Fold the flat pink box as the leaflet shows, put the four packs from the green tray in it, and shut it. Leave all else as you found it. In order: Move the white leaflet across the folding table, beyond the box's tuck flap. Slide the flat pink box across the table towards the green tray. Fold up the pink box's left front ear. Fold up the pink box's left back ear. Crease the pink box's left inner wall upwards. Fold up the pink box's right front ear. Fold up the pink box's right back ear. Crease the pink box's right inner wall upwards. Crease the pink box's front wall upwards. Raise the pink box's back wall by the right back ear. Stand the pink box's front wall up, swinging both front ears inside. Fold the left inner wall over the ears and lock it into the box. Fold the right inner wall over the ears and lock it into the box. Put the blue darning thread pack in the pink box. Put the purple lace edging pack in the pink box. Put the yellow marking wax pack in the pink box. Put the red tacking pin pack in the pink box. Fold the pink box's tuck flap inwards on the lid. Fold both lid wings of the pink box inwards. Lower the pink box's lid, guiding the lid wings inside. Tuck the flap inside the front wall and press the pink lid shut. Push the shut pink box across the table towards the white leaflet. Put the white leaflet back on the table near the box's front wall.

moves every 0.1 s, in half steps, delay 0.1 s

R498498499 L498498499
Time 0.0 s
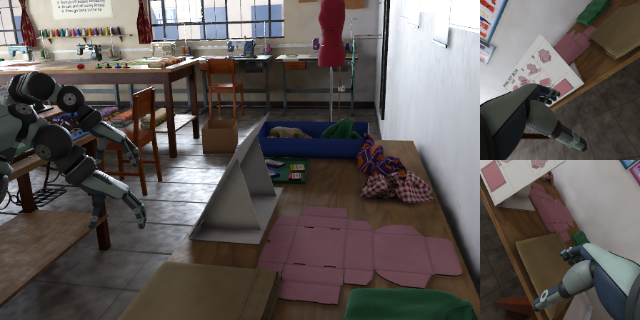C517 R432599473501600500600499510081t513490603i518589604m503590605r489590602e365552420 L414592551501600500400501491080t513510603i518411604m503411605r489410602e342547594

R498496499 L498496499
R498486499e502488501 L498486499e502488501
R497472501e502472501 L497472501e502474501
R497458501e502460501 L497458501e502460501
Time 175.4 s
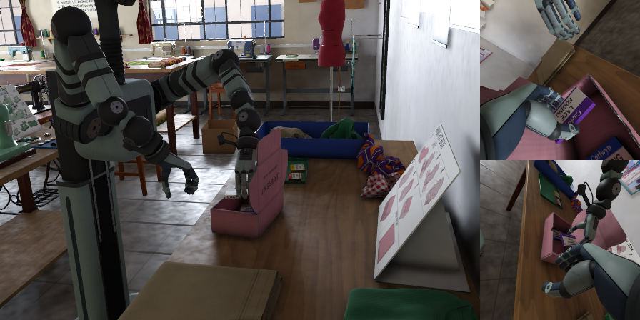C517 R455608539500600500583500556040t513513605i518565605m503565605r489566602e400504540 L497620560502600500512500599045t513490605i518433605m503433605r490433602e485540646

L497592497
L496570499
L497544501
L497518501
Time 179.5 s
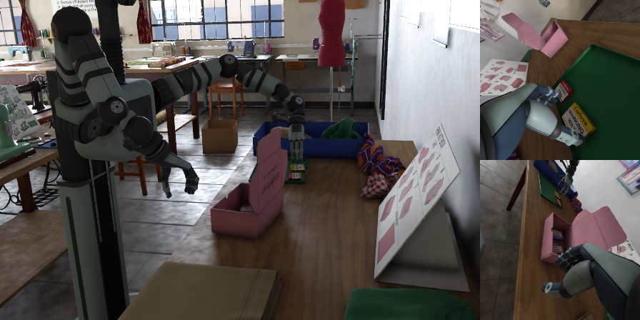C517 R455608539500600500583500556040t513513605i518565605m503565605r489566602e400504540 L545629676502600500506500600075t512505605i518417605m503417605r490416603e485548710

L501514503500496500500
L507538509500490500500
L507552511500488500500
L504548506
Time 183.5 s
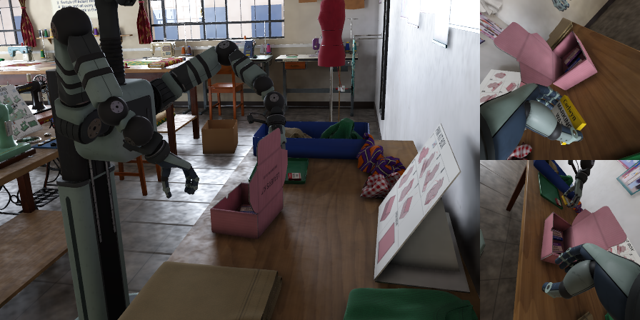C517 R455608539500600500583500556040t513513605i518565605m503565605r489566602e400505541 L522617621501600500496500600060t513499605i518426605m503426605r489425602e485535695

L458498392500510500500
L459498394500512500500e515508416
L460498397500512500500
L460498397500512500500
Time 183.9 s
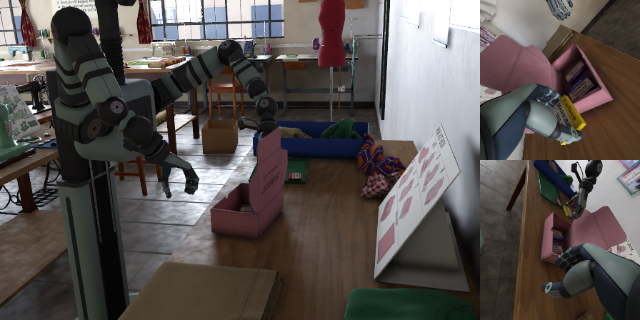C517 R455608539500600500583500556040t513513605i518565605m503565605r489566602e400504541 L514617598502600500503500600060t513499605i518426605m503426605r489425602e488534678

L460498397498512499500
L469498419498510499500
L484498460
L496498492
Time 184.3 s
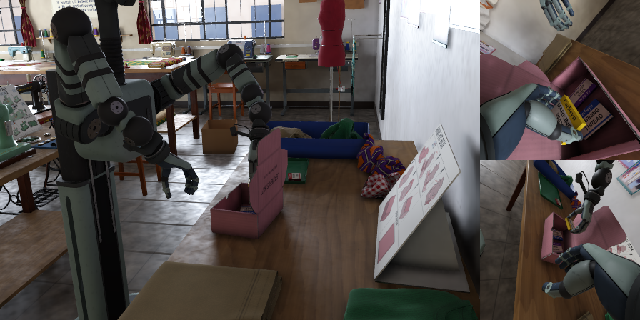C517 R455608539500600500583500556040t513513605i518565605m503565605r489566602e400504541 L506617577502600500511500599060t513499605i518426605m503426605r489425602e488536661

hold
hold
hold
hold
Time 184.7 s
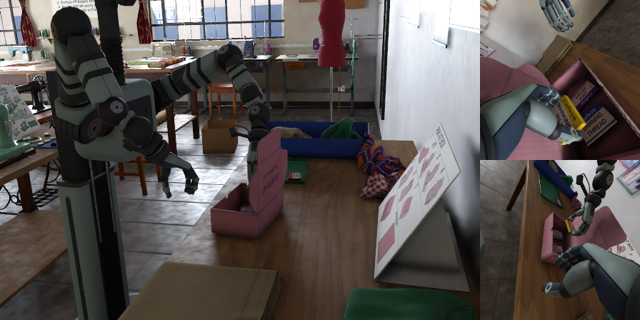C517 R455608539500600500583500556040t513513605i518565605m503565605r489566602e400504541 L506617576502600500511500599060t513499605i518426605m503426605r489425602e488536660

L499498504
hold
L501498504
hold
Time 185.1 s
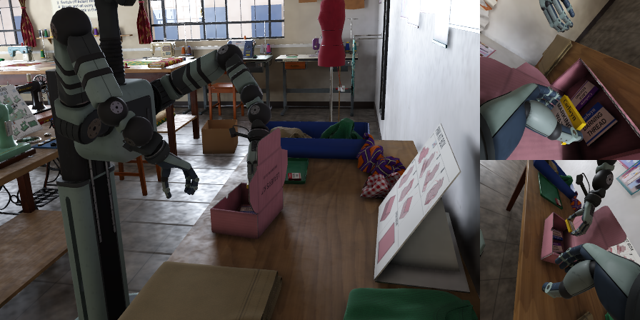C517 R455608539500600500583500556040t513513605i518565605m503565605r489566602e400504541 L506617576502600500511500599060t513499605i518426605m503426605r489425602e488536660

hold
L499534504
L499570508
L501588509
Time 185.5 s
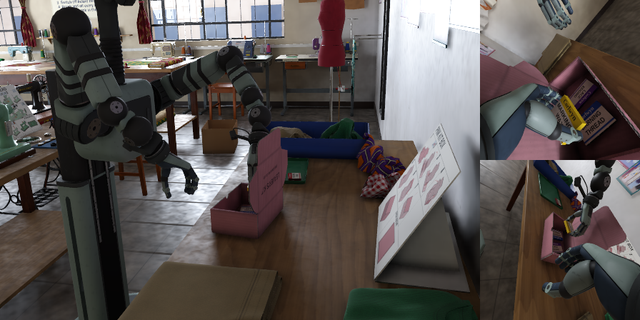C517 R455608539500600500583500556040t513513605i518565605m503565605r489566602e400504541 L506621577502600500512500599060t513499605i518426605m503426605r489425602e489538660

L503582510
L500562506e513546492
L497538503
L497514501
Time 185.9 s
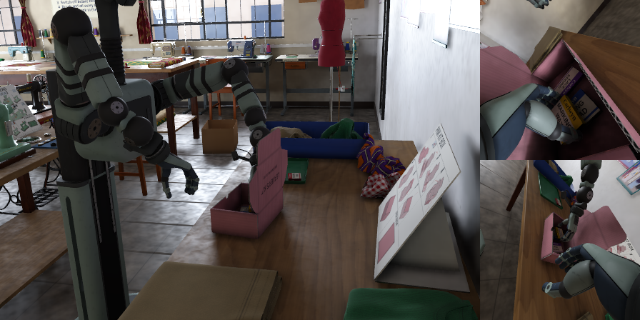C517 R455608539500600500583500556040t513513605i518565605m503565605r489566602e400504541 L507636578501600500511500599060t513499605i518426605m503426605r489425602e492548658

hold
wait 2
Lt499492500i499504500m500503500
L499496502t500497500i500501500m500501500r500501500
Lt500501500i500499500m500499500r500499500
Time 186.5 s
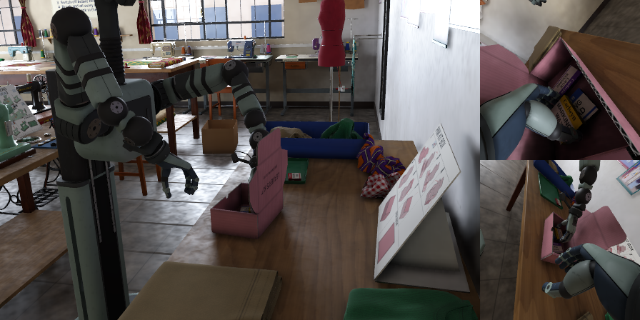C517 R455608539500600500583500556040t513513605i518565605m503565605r489566602e400504541 L506637578502600500511500599060t513499605i518427605m503426605r489425602e492549657

L499490502
L499452502i500499500m500499500r500498500
L500412506t500500501i500499500m500499500
L506398525500498500500t500503500i500497500m500497500r500497500
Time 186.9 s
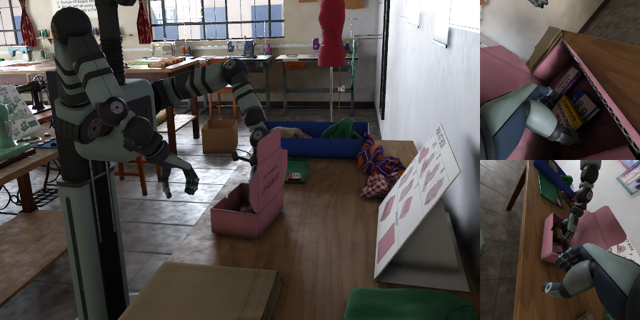C517 R455608539500600500583500556040t513513605i518565605m503565605r489566602e400505541 L507634578502600500511500599064t513501605i518425605m503425605r489424602e492547658

L514414550500494500500t500507499i500492500m500492500r500492500
L526446577500492500500i500494501m500491500r500492500
L533478599500490500500t500503499i500494500r500494500e498486584
L538494607500488500500e498498589
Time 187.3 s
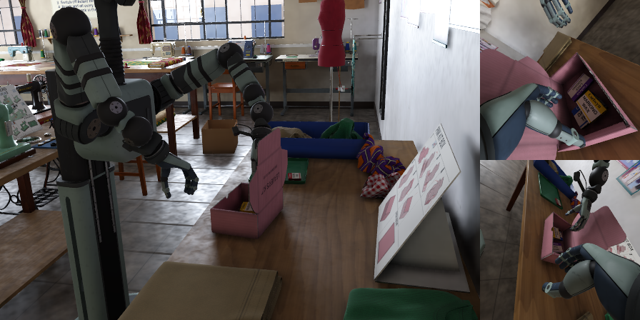C517 R455608539500600500583500556040t513513605i518565605m503565605r489566602e400504540 L510617586502600500508500600077t512507604i518418606m503418605r489417602e489535669

L538496609500488500500t500499501
L538496609500490500500
L540498608500492500500
L546500610502498501500
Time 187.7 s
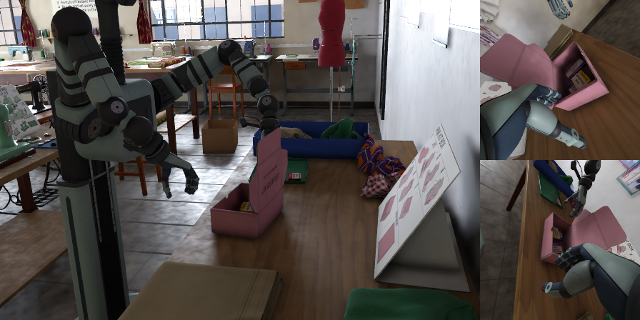C517 R455608539500600500583500556040t513513605i518565605m503565605r489566602e400504540 L518616609502600499500501600079t512507604i518415606m503415605r489415602e487534687

L552502612502502501500
L555504613500508500500
L559506614500512500500
L560512613500514500500
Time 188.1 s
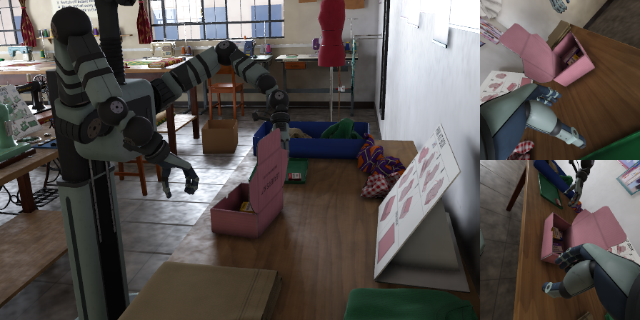C517 R455608539500600500583500556040t513513605i518565605m503565605r489566602e400504540 L528616632502600500501500600079t512507604i518415605m503415605r489415602e484536700

L557522603500514500500
L542552579502512501500
L525572549
L510554520501502498500
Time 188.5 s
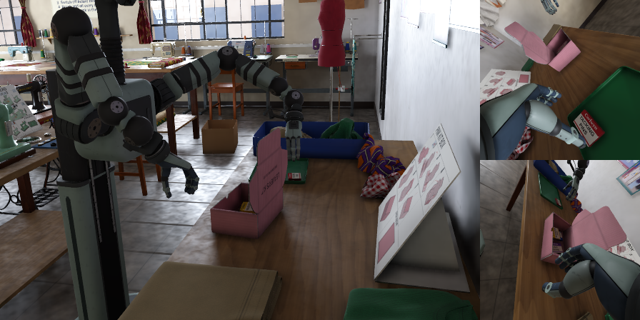C517 R455608539500600500583500556040t513513605i518565605m503565605r489566602e400504540 L540622653501600499510501599079t512507604i518415605m503415605r489415602e486542702

L502520507
hold
hold
hold
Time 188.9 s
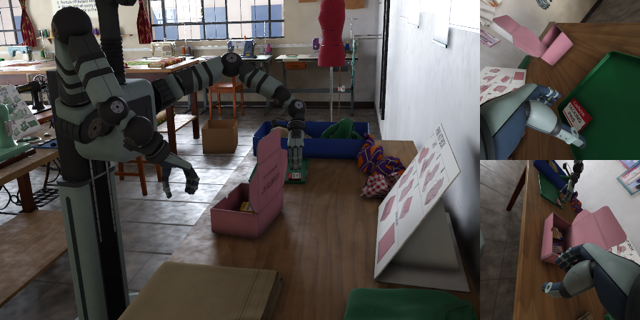C517 R455608539500600500583500556040t513513605i518565605m503565605r489566602e400504540 L542629656502600500512500599079t512507604i518415605m503415605r489415602e488546702

hold
L497498497
L497498497
hold
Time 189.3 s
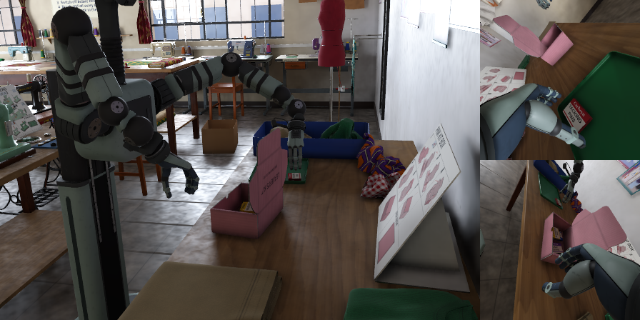C517 R455608539500600500583500556040t513513605i518565605m503565605r489566602e400504540 L542629655502600500511500599079t512507604i518415605m503415605r489415602e488546702

hold
L495518496500496500500i500501500m500502500r500502500
L494536492500492500500t500497500i500504500m500504500r500504500e510530501
L494544494500492500500t500496500
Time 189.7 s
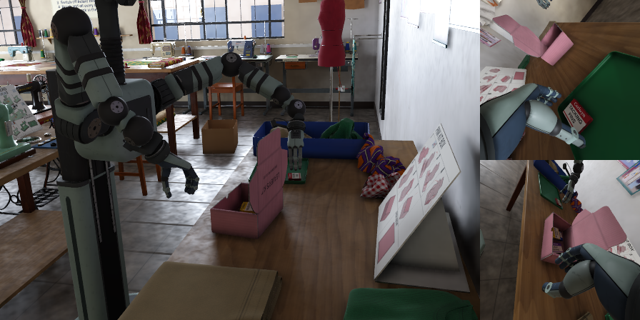C517 R455608539500600500583500556040t513513605i518565605m503565605r489566602e400504540 L541630655502600500510500599078t512506604i518416606m503415605r489415602e488547702

L497540497t500498500i500501500m500501500
L497526503500498500500t500493501i500503500m500502500
L499510510t500501500i500499500m501500500
L499506510t500497500i500501500m500501500
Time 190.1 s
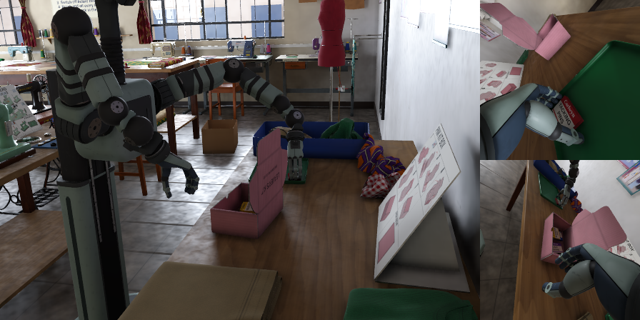C517 R455608539500600500583500556040t513513605i518565605m503565605r489566602e400504540 L541639654501600500507500600070t513502605i518419606m503419605r489418602e489552702

L498508506t500493500i500504500m500503500
L497508503t500489501i500506501
Lt500504499i500499500m500499500
Lt500506499
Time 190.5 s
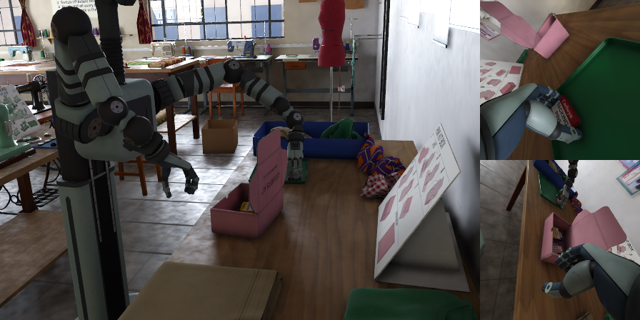C517 R455608539500600500583500556040t513513605i518565605m503565605r489566602e400504540 L541640656502600500506500600062t513497605i518423606m503421605r489418602e489553703

Lt500507499i500496499
Lt500501499i500499499m500502500r500502500
Lt500495500i500504500m500505500r500505500
L498500499i500505500r500505500
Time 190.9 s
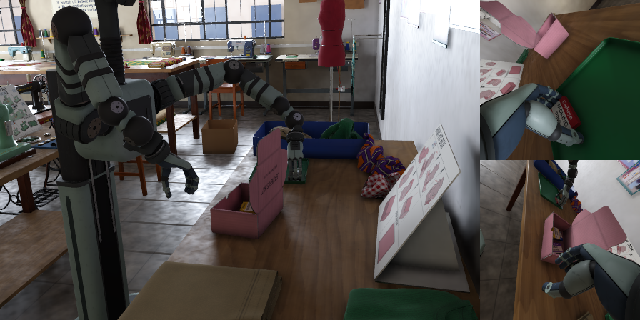C517 R455608539500600500583500556040t513513605i518565605m503565605r489566602e400504540 L541640656502600500506500600069t512502604i518420605m504421605r489419602e489553703

Lt500494500i500505500m500506500r500505500
Lt500494500i500505500m500505500r500505500
Lt500494500i500505500m500505500r500505500
Lt500499500i500505500m500500501r500501500
